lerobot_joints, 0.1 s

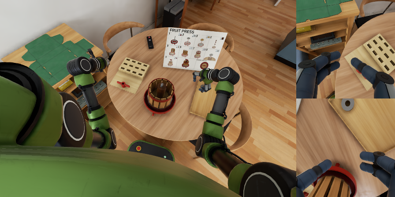R joints 3 14 98 37 -80 131, 603 -166 900, 8 11 -99, -64 -76 -14, 51, tips 0 -35 135, 12 34 135, -12 34 135. L joints 34 -2 130 33 -87 99, 486 439 1000, 40 40 -82, 71 -71 0, 20, tips 0 19 146, 12 -19 147, -12 -18 147. Torso joints 635. Base. Camera 92 18 1619, 41 12 -90, 29 -96 0
{"right_j1.pos": 3.0, "right_j2.pos": 13.8, "right_j3.pos": 97.6, "right_j4.pos": 37.3, "right_j5.pos": -80.5, "right_j6.pos": 131.3, "right_grip.pos": 40, "right_thumb_x.pos": 0.0, "right_thumb_y.pos": -34.5, "right_thumb_z.pos": 134.9, "right_index_x.pos": 11.5, "right_index_y.pos": 33.7, "right_index_z.pos": 134.7, "right_middle_x.pos": -11.5, "right_middle_y.pos": 33.5, "right_middle_z.pos": 134.7, "left_j1.pos": 34.0, "left_j2.pos": -1.8, "left_j3.pos": 130.1, "left_j4.pos": 33.2, "left_j5.pos": -87.5, "left_j6.pos": 99.2, "left_grip.pos": 16, "left_thumb_x.pos": 0.0, "left_thumb_y.pos": 19.1, "left_thumb_z.pos": 145.6, "left_index_x.pos": 11.5, "left_index_y.pos": -18.5, "left_index_z.pos": 146.6, "left_middle_x.pos": -11.5, "left_middle_y.pos": -18.3, "left_middle_z.pos": 146.6, "t1.pos": 635.1, "forward.pos": 0.0, "left.pos": 0.0, "turn_left.pos": 0.0}

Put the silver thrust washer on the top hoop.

{"right_j1.pos": 4.0, "right_j2.pos": 17.7, "right_j3.pos": 87.1, "right_j4.pos": 30.5, "right_j5.pos": -70.8, "right_j6.pos": 136.6, "right_grip.pos": 38, "right_thumb_x.pos": 0.0, "right_thumb_y.pos": -32.5, "right_thumb_z.pos": 133.9, "right_index_x.pos": 11.5, "right_index_y.pos": 30.7, "right_index_z.pos": 133.7, "right_middle_x.pos": -11.5, "right_middle_y.pos": 31.5, "right_middle_z.pos": 133.7, "left_j1.pos": 34.0, "left_j2.pos": -1.8, "left_j3.pos": 130.1, "left_j4.pos": 33.2, "left_j5.pos": -87.5, "left_j6.pos": 99.2, "left_grip.pos": 17, "left_thumb_x.pos": 0.0, "left_thumb_y.pos": 19.0, "left_thumb_z.pos": 145.4, "left_index_x.pos": 11.5, "left_index_y.pos": -18.3, "left_index_z.pos": 146.5, "left_middle_x.pos": -11.5, "left_middle_y.pos": -18.3, "left_middle_z.pos": 146.5, "t1.pos": 635.1, "forward.pos": -0.2, "left.pos": -0.1, "turn_left.pos": 0.0}
